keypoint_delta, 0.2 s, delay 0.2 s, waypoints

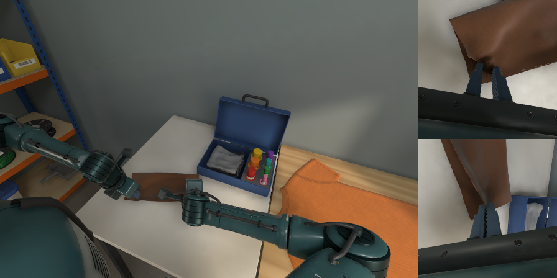R -29 576 407, -10 70 71, 0 -71 70, 2. L -224 588 407, 16 94 31, 88 1 -47, 17. Base. Camera 605, 3 64 77, 100 -5 0

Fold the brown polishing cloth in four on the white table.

R500500501500496502500503496 L490502502518499493484499511 B500501500
